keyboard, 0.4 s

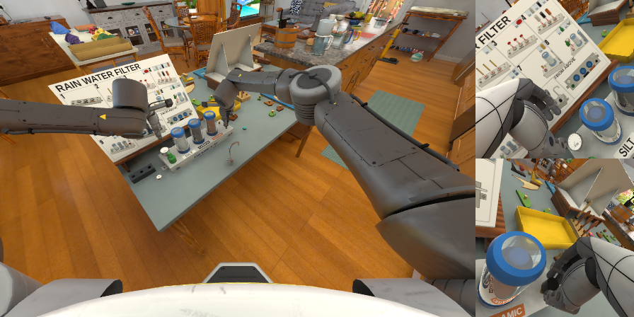R -61 509 669, 0 100 0, 0 0 100, 18, tips 16 32 134, 25 66 135, 6 66 135, -11 47 60. L -317 421 486, 0 100 0, 50 0 -87, 39, tips 14 -23 134, 26 -78 135, 6 -78 135, -11 -44 71. Base. Head 0 50. Camera 593, 0 77 64, 100 0 0

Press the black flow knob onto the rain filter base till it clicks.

R> d1 f9 w1 x15 L> x1
